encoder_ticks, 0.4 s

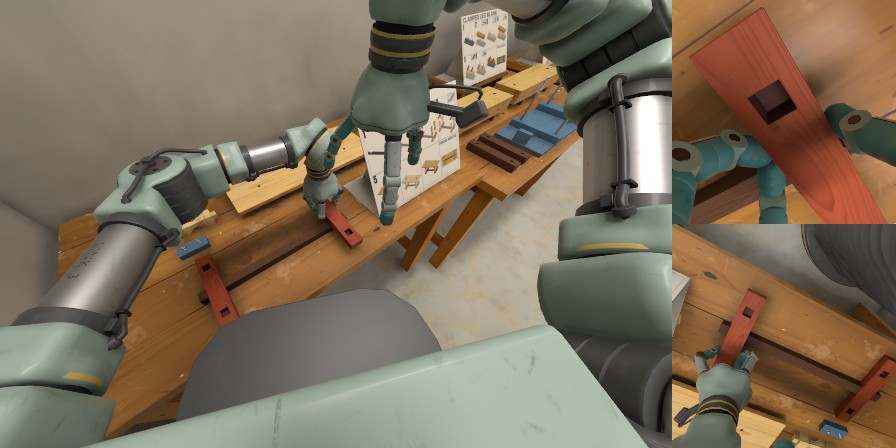R joints 112 35 -73 120 -107 132 112, 352 -137 326, 0 0 -100, -37 93 0, 142, tips 0 -82 147, 71 41 147, -71 41 147. L joints 83 0 -91 72 -131 100 -26, 541 -76 52, 8 -3 -100, 38 -92 6, 28, tips 0 36 146, 5 -14 140, -7 -13 140. Torso joints 330. Base. Head -12 52. Camera 100 -18 557, 59 -13 -79, -22 -98 0
3321,2445,1213,3417,826,3549,3325,142,0,-82,147,71,41,147,-71,41,147,2996,2050,1007,2867,560,3186,1756,28,0,36,146,5,-14,140,-7,-13,140,330,0,0,2048,1906,2642

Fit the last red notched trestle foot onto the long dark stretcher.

3321,2445,1213,3417,826,3549,3325,142,0,-82,147,71,41,147,-71,41,147,3004,2025,996,2810,590,3212,1710,13,0,6,135,-5,4,129,3,2,130,330,0,0,2048,1907,2642
